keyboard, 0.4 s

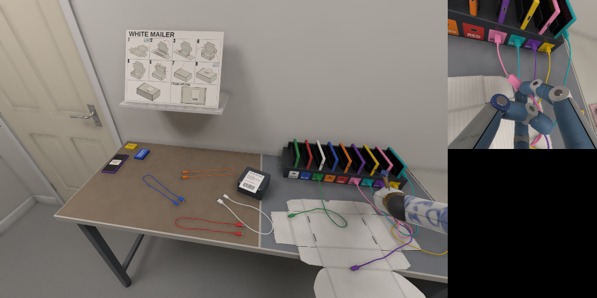R 610 605 509, 47 60 65, 82 -1 -58, 11, tips 0 28 101, 6 1 143, -8 2 143. Base. Camera 721, 0 60 80, 100 0 0

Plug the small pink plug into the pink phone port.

> d32 r6 w24 i9 e10 l10 x11
